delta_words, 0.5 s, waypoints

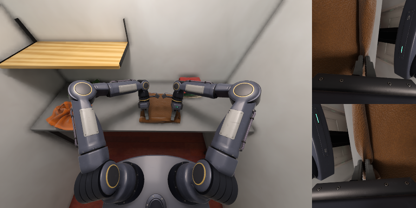R 114 626 364, -16 84 -51, 4 53 85, 7. L -61 626 369, 11 84 -53, -4 -53 -85, 5. Base. Head 0 52. Camera 1467, 0 79 61, 100 0 0

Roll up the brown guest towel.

R down 8 away 18 tipnear 16 tipleft 1 close 2 L down 8 away 18 tipnear 16 tipleft 1 close 1 B500500500 E501499
